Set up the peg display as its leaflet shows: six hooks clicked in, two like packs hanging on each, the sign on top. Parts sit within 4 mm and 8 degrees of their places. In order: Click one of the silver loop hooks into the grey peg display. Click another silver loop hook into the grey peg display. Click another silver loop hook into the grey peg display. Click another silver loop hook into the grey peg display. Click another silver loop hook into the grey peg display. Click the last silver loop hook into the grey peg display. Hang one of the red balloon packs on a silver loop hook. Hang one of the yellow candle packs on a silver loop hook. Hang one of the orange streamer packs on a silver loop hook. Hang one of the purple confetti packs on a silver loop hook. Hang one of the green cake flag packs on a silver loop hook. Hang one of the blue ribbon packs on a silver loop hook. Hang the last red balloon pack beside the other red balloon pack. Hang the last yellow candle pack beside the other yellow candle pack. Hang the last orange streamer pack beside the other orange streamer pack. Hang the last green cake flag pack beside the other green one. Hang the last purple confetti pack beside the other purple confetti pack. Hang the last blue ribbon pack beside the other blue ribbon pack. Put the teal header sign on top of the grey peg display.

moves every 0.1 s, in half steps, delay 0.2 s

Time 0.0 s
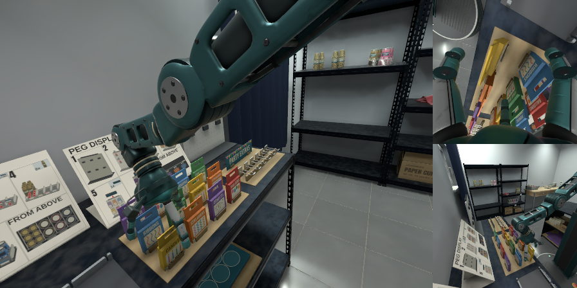C521 R458592348500600500428500570148t500416653i573542653m427542653e493509322

hold
R500494500e500494500
R500484500e500484500
R500474500e500474500
R500474500e500472500
R501484498e500484500
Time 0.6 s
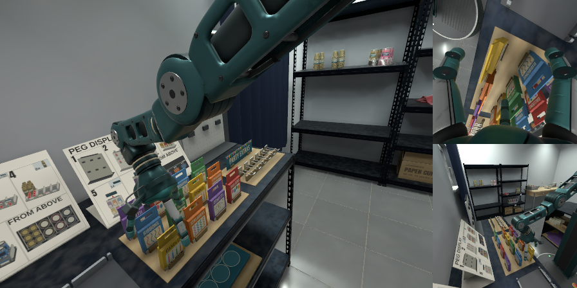C521 R458589348500600500428500570148t500416653i573542653m427542653e493507322

hold
hold
R499500502
hold
R499498502t500502500i498499500m502499500
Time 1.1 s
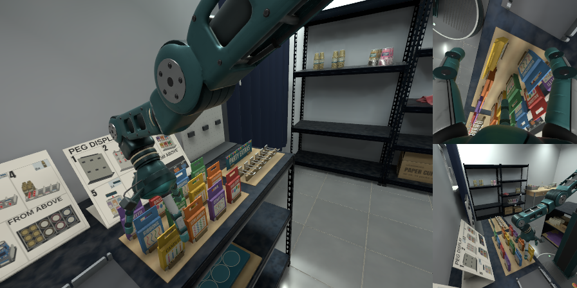C521 R458587348500600500428500570148t500416653i573542653m427542653e493504322

R492490506504498499500t500508500i493496500m507496500
R484478511507496498500t500512500i490494500m510494500
R472464516511494499500t500511500i491495500m509495500
R460454520514490502500t500508500i491495500m509495500
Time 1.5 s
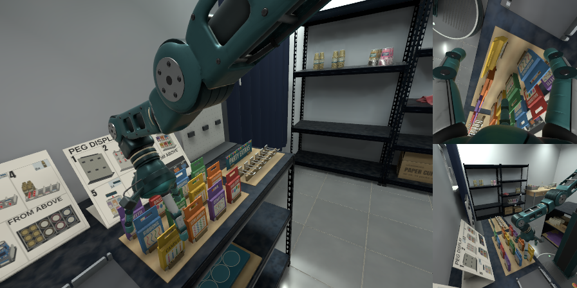C521 R458586349500600501428499569145t500419653i570540653m430540653e493503322

R445448520515484507500t500505500i491495500m509495500
R435444519513478511500t500505500i491495500m509495500
R432448514512476515500t500506500i491495500m509495500
R434454508511474516500t500507500i491495500m509495500
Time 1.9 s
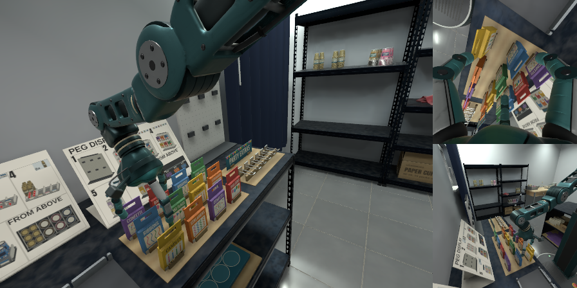C521 R449577353498599510423492563118t500432653i558533653m442533653e488497322

R440462503509472518500t500508500i490494500m510494500
R441464500507470517500t500508500i490494500m510494500
R446468497505472516500t500508500i490494500m510494500
R449472494505472516500t500508500i490494500m510494500
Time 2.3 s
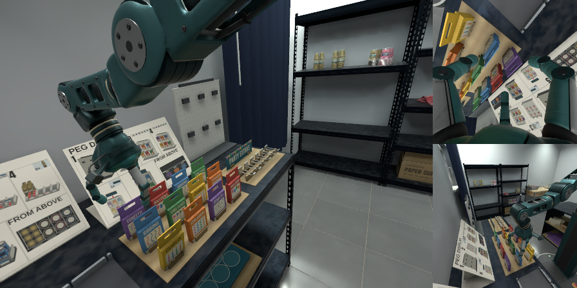C521 R435567355484597516414478546096t500440653i547527653m453527653e484493319

R454474491505470516500t500508500i489494500m511494500
R459476489505470516500t500510500i489494500m511494500
R462478487504470514500t500512500i490494500m510494500
R465480486504470514500t500512500i495497500m505497500
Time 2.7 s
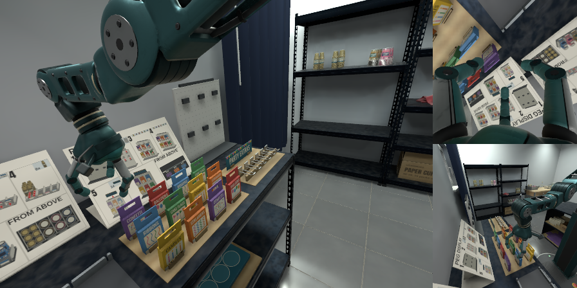C521 R424560354469594515409466526070t500450653i535520653m465520653e482493317

R467478485506470515500t500513499i496498499m504498499
R472480482506470513500t500502499i496498499m504498499
R475480481504468512500t500504498i492495497m508495497
R478482482504468512500t500504500i499500500m501500500
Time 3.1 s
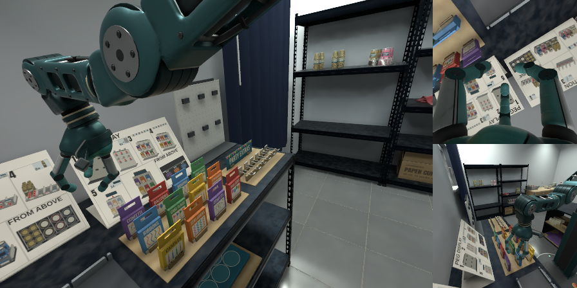C521 R415555350456589509411455502045t500467652i525515653m475515653e483497314

R481482481507468511500t500503501i502501501m498501501
R483484480507470511500t500503501
R488484479507470511500t500501500i499500500m501500500
R492486479508468509500t500502500i501500500m499500500
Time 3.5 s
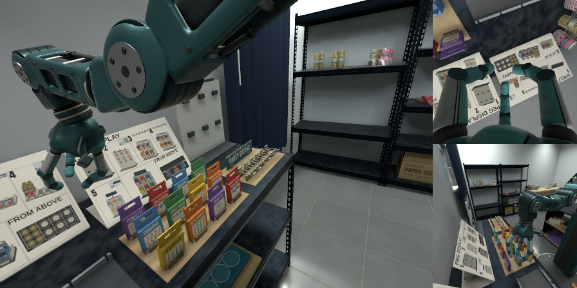C521 R411552347449586502416450482039t500469652i523513652m477513652e484500312

R494488479510468508500
R499488479510468508500
R501488477508468507500
R505490478508468507500
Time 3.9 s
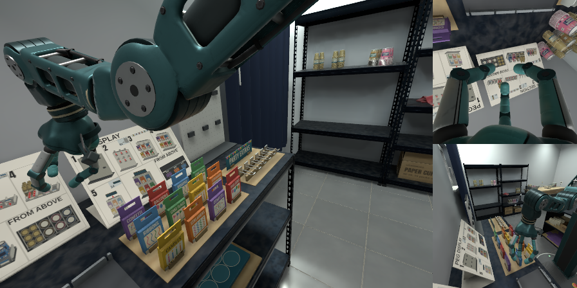C521 R408548341443582493427446458040t500471652i524514652m476514652e487506309

R507492479511470506500
R511494480513470504500
R515494480513468504500
R519494481511468504500
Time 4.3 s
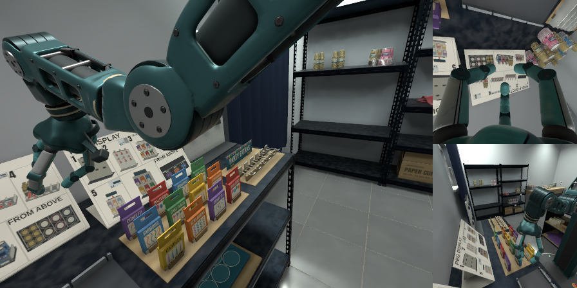C521 R409546337442580487440446441040t500472652i524514652m476514652e489510307

R521496482512470502500
R523498482514470502500
R527500482516470501500
R531500483516470501500
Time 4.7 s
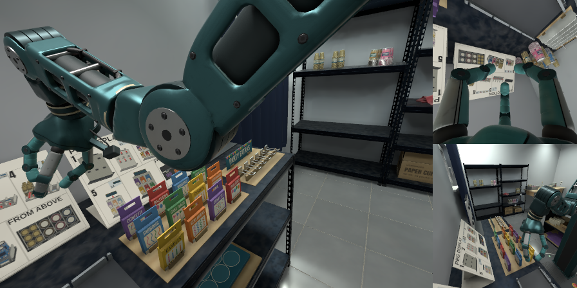C521 R413545333444581481456452424040t500472652i524514652m476514652e493515304

R535500484517472499500
R536502487518472497500
R540504488518472497500
R544506489518472497500
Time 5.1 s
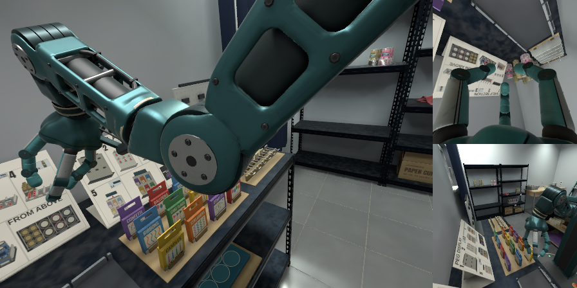C521 R420545329448583479475462411040t500472652i524514652m476514652e498521301

R547506490518472496500
R551506492519474494500
R554508495520474492500
R558512496520476490500
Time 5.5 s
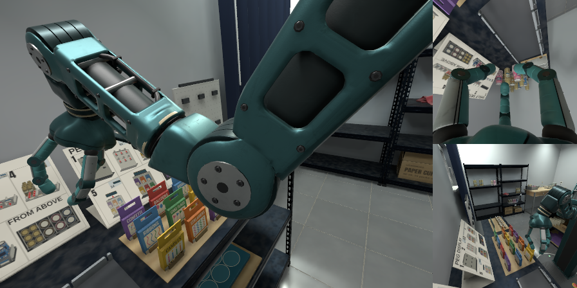C521 R429546327454587481493475403040t500472652i524514652m476514652e505527298

R562512497523476489500
R568514499521478488500
R575516502521480486500
R580518505521482482500
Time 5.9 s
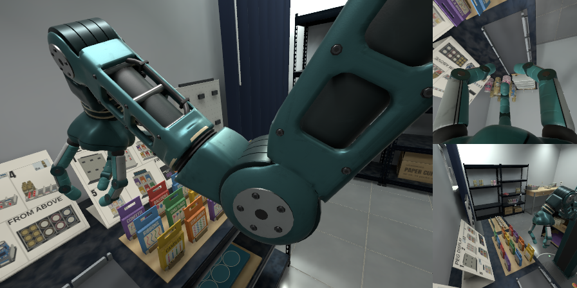C521 R441548326463592487510490401040t500472652i524514652m476514652e513532294

R584520507520484479500
R585524509518488478500
R569522508514494482500
R547516505509498486500
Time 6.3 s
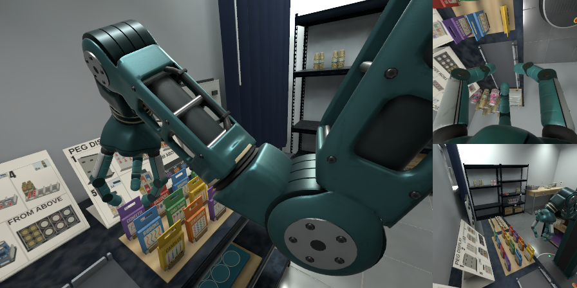C521 R459552327476597497523503403040t500472652i524514652m476514652e524537290

R525508502
R508504501501500496500
hold
hold
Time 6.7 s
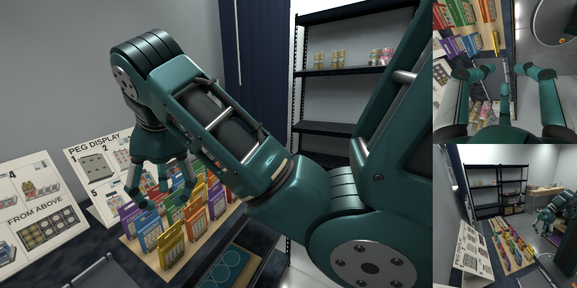C521 R470555328486599504527507404040t500472652i524514652m476514652e531539287

hold
B500500497
B500500492
B500500485
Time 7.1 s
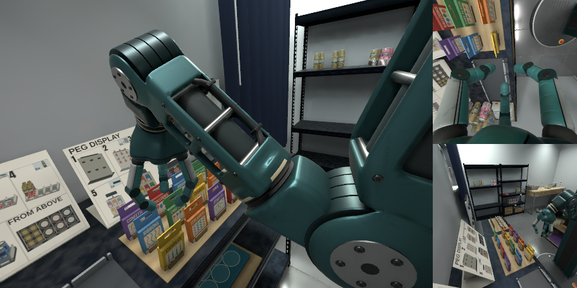C521 R470556328487599504527508404040t500472652i524514652m476514652e531539287

B500500478
B500500471
B500500465
R501498503 B500500460
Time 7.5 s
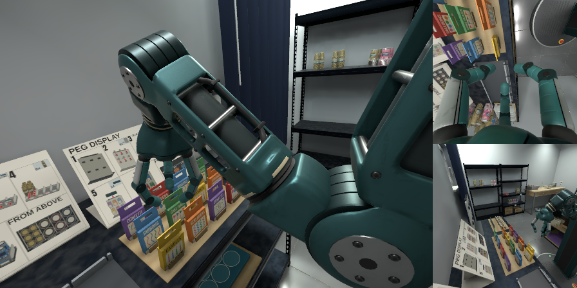C521 R472556332487599505523508403040t500472652i524514652m476514652e531539288

B500500454
R502500501 B500500449
B500500443
B500500438
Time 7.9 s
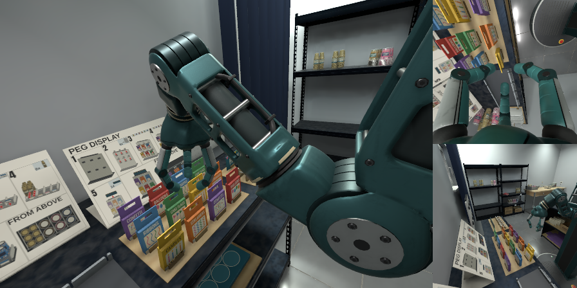C521 R481555342487599506512507401040t500472652i524514652m476514652e534539291

B500500434
B500500430
B500500427
B500500423
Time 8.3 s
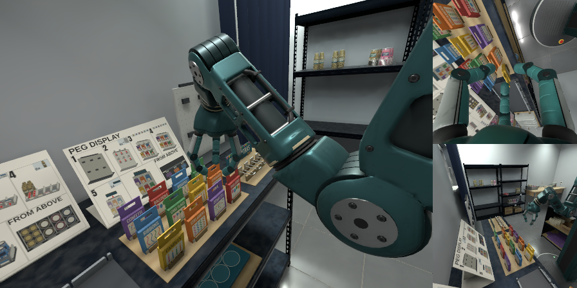C521 R496555356489599508494507400040t500472652i524514652m476514652e540539296

B500500419
R502500501 B500500417
B500500415
B500500413
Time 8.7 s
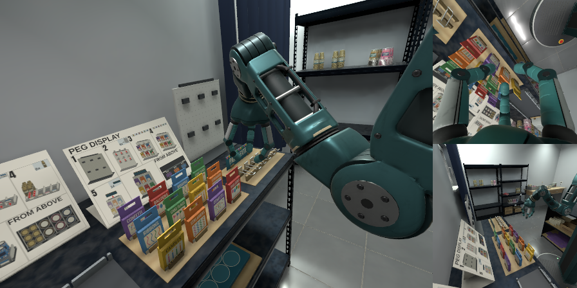C521 R518556368491599510472507404040t500472652i524514652m476514652e547539300

B500500413
B500500412
B500500412
B500500412
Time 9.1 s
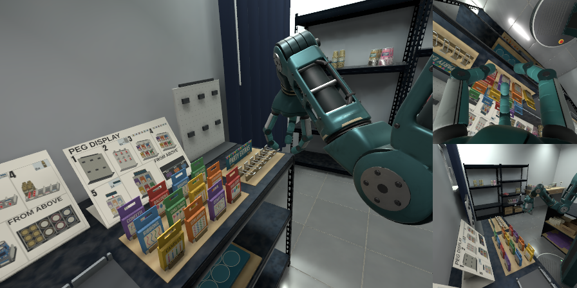C521 R550556377494599513446507416040t500472652i524514652m476514652e560539304

B500500414
B500500415
B500500417
B500500419
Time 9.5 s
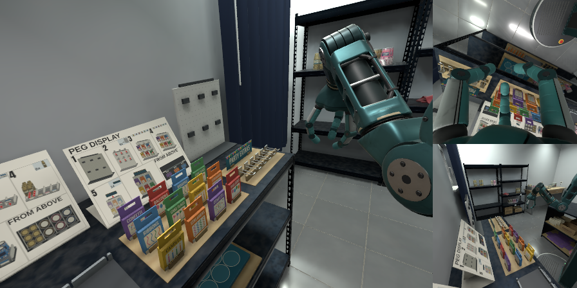C521 R579556376497599514426507433040t500472652i524514652m476514652e570539303

B500500424
B500500426
B500500430
B500500434
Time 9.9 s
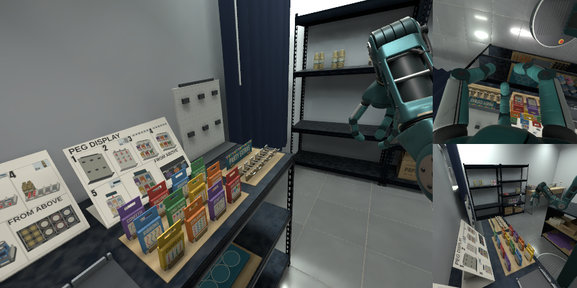C521 R604556370501599514413507451040t500472652i524514652m476514652e578539301

B500500439
B500500444
R497500501 B500500449
B500500455
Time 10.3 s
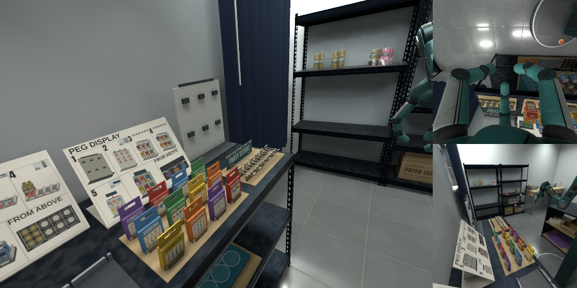C521 R621556361503599514406507467040t500472652i524514652m476514652e583539298

B500500460
B500500467
B500500473
B500500480
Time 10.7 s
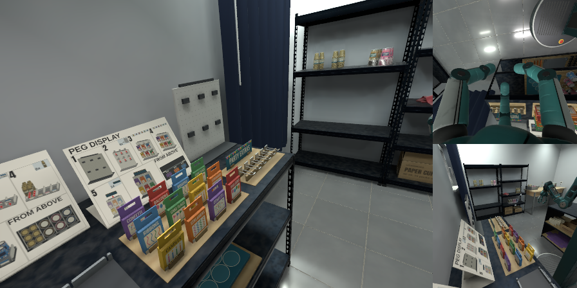C521 R634556352505599513402507480040t500472652i524514652m476514652e588539295

B500500486
R499500502 B500500493
B501500499
B504500507
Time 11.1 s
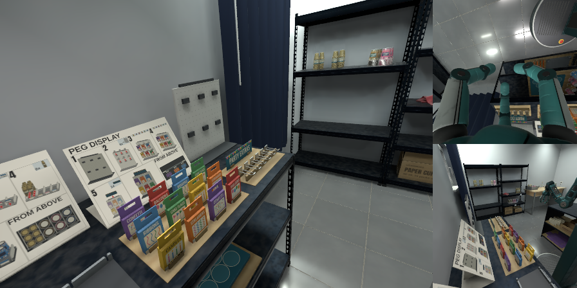C521 R640556348506599513401507486040t500472652i524514652m476514652e590539293

B508500516
B512500525
R501500503 B516500533
B520501540
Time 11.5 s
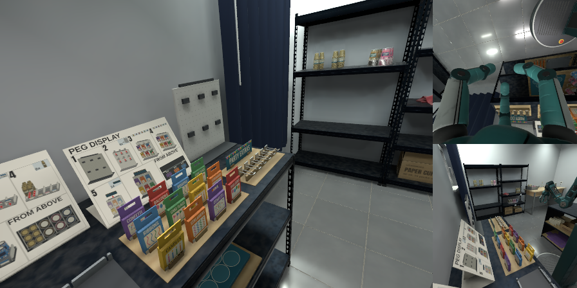C521 R639555350506599513401508485040t500472652i524514652m476514652e591539295

R499500504 B524501548
B527501554
B530502560
B533502566
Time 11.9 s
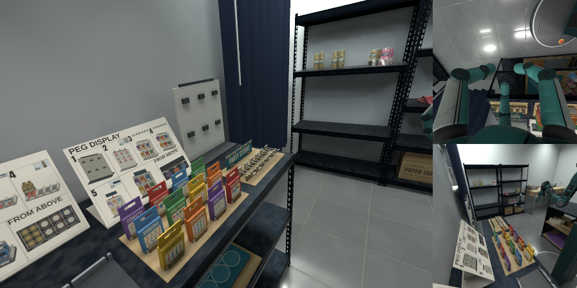C521 R635555363504599514404508474040t500472652i524514652m476514652e593539303

B536502570
B538503574
R499502502500498500500 B540503579
B542503581
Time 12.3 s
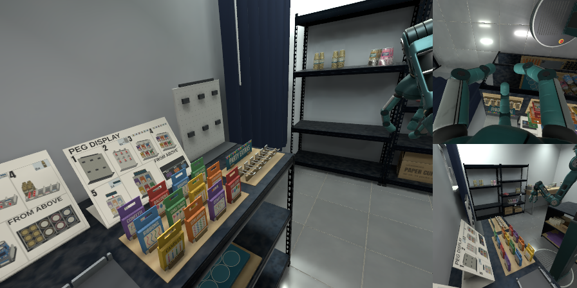C521 R623555387501599514412508454040t500472652i524514652m476514652e595539322

B542503582
B543504585
B543504585
B543504584
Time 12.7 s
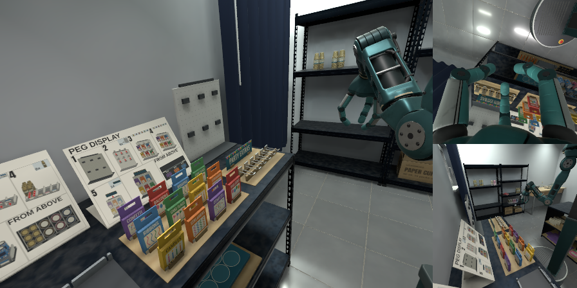C521 R604556411497599514426507433040t500472652i524514652m476514652e593539340

B543504583
B542504581
B540503577
B538503574
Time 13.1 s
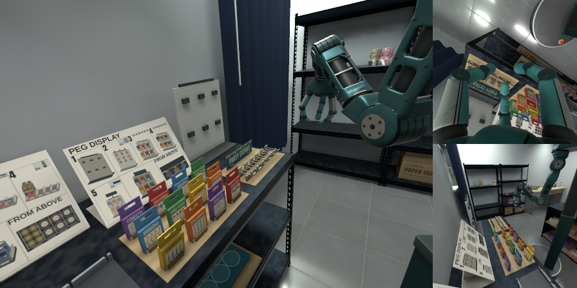C521 R582556427494599513443508418040t500472652i524514652m476514652e588539354

B537503571
B534503566
B531502559
B527502553
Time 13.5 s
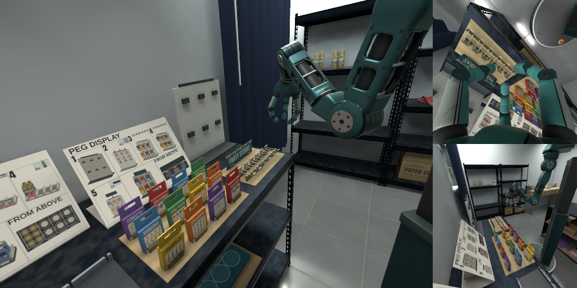C521 R557556439492599511462507408040t500472652i524514652m476514652e579539369

B524502547
B521502542
B517501533
R502498501 B513501525
